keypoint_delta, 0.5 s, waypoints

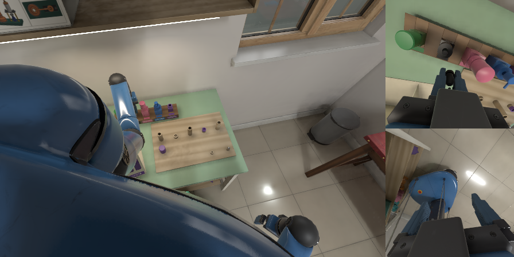R 304 760 -13, 0 100 0, 82 0 -57, 94. L -341 761 567, 1 100 -1, 93 -1 36, 20. Base. Head 30 59. Camera 891, 0 86 51, 100 0 0

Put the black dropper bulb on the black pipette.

R500500500 L469502531492501499506500503 B500500500
